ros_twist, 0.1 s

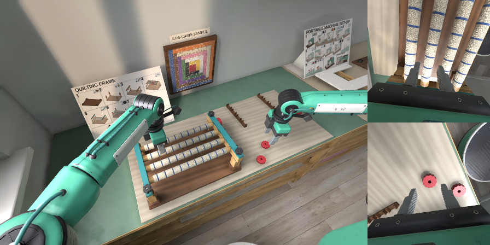R 402 -460 77, 2 2 -100, -75 66 0, 53. L 652 -47 160, 0 0 -100, -94 33 0, 37. Base. Camera 296 112 709, 52 -42 -75, -67 -74 -5

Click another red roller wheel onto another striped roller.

right_twist: {linear: {x: 0.007, y: -0.001, z: -0.008}, angular: {x: 0.00, y: 0.00, z: 0.00}}
right_gripper: {position: 0.053}
left_twist: {linear: {x: 0.000, y: 0.000, z: 0.000}, angular: {x: 0.00, y: 0.00, z: 0.00}}
left_gripper: {position: 0.037}
cmd_vel: {linear: {x: 0.000, y: 0.000}, angular: {z: 0.00}}
